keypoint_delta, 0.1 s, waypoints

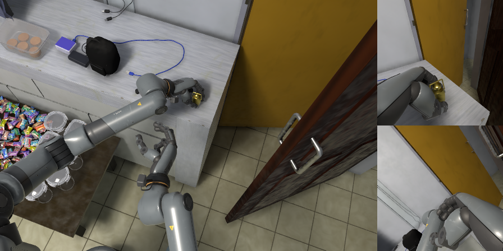R -74 868 389, -57 21 79, 81 1 58, 42, tips 17 18 124, 26 76 124, 6 75 124, -13 40 67. L 77 1066 610, 48 85 -22, -57 11 -82, 15, tips 17 -30 123, 25 -61 124, 6 -61 124, -14 -43 57. Camera 1904, 4 90 43, 100 -4 0

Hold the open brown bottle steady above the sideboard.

R499499500497502498504502504t500500500i500500500m500500500r500500500 L499500501509498510493501487t500491498i500502500m500507498r500500500
